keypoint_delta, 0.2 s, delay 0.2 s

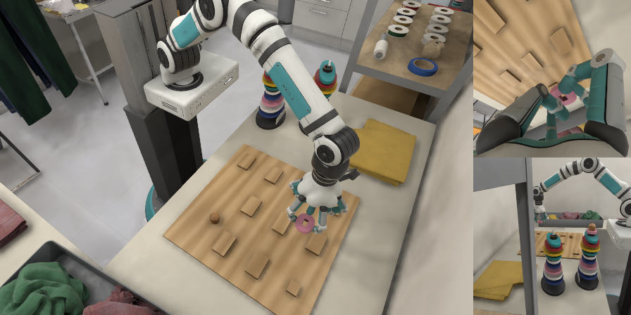R 198 674 385, -2 100 -5, -52 -5 -85, 66, tips 0 28 100, 26 -8 108, 29 37 147, -30 37 147, -26 -8 108. Base. Camera 842, 0 76 65, 100 0 0

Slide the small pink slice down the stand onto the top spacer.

R517453588488500490511501511t500499501i499500501m486498498r515498497l501501500 B500500500
